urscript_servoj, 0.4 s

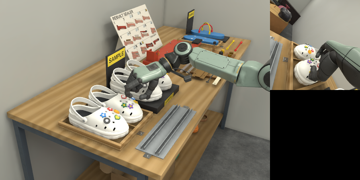R joints 0 14 81 55 -64 -82, 659 173 82, 35 27 -90, 33 86 39, 22, tips 22 28 129, 23 84 131, 8 52 89, -13 49 80. Torso joints 771. Base. Camera 76 963 644, 52 -71 -47, -80 -60 2
servoj([0.0047, 0.2356, 1.4163, 0.9529, -1.1175, -1.4349])
rq_move(207)
set_thumb([0.022, 0.028, 0.129])
set_index([0.023, 0.084, 0.131])
set_middle([0.008, 0.052, 0.089])
set_ring([-0.013, 0.049, 0.080])
set_torso([0.771])
set_base([0.000, 0.000, 0.0000])

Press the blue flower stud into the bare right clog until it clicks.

servoj([0.1041, 0.2744, 1.3070, 1.0898, -1.2177, -1.6722])
rq_move(208)
set_index([0.023, 0.085, 0.131])
set_base([0.000, 0.000, -0.0001])
